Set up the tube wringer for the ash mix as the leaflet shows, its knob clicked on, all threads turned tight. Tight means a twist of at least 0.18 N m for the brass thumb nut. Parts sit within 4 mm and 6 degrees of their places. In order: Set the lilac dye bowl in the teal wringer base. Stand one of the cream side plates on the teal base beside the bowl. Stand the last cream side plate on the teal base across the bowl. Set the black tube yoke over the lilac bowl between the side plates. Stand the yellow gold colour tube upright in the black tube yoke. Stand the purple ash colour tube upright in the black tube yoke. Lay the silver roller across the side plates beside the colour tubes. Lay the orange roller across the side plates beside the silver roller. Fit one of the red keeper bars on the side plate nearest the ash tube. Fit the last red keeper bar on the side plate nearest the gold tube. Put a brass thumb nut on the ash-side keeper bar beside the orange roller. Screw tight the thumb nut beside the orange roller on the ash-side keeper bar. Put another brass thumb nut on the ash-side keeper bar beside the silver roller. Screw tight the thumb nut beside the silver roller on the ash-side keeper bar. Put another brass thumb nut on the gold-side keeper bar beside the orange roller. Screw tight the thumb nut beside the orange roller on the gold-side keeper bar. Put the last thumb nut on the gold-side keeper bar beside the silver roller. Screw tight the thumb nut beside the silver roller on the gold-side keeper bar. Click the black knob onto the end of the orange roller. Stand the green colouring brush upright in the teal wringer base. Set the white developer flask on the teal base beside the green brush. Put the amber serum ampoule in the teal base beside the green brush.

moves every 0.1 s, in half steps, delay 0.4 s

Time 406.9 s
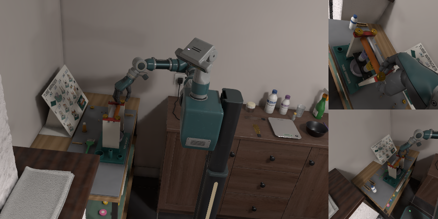C531 R466731646501600500416501446030t515524624i524569625m506570625r490541566l478540558e562687684

R501496497500388500500e401460476
R501498497499388498500
R500498496499388498500
R502500495499388498500e418480465
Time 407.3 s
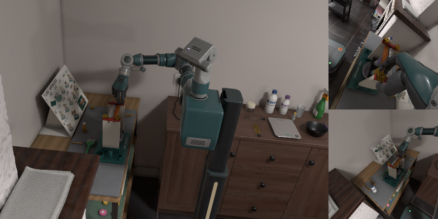C531 R466731647501600500486500401030t515524624i524569625m506570625r490541566l479539559e544679683

R503500496500388500500e431474465
R503498496500388500500e445470467
R503498496500388500500
R503498496500392500500
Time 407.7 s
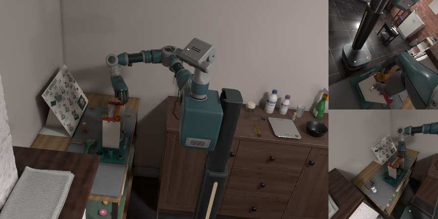C531 R465731646500600500562500422030t515524624i524569625m506570625r490541566l479539559e525673678

R503500496499426498500
R504500498502468499500
hold
R501498497500500500500
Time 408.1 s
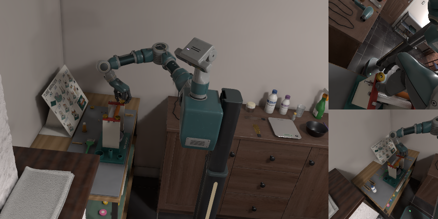C531 R465731646500600500600500491030t515524624i524569625m506570625r490541566l479539559e513668672

Re499494498
hold
hold
Rt500502500i500498500m500499500
